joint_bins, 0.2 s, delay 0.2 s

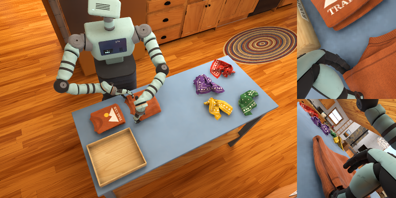R joints 68 43 -104 120 -29 -40 116, 339 44 874, 22 50 -84, 35 76 54, 50, tips 12 8 104, 18 71 105, 3 71 105. L joints 72 27 -66 65 102 -95 14, 525 89 869, -23 49 -84, -36 76 54, 51, tips 13 -8 104, 18 -71 105, 3 -71 105. Torso joints 281. Base. Camera 1192 -81 2098, -54 18 -82, 27 96 3

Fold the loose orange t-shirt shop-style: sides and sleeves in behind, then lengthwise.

131 125 129 126 133 128 127 158 128 128 128 128 128 128 128 128 128 127 133 128 134 129 127 130 161 128 128 128 128 128 128 128 128 128 128 128 128 128
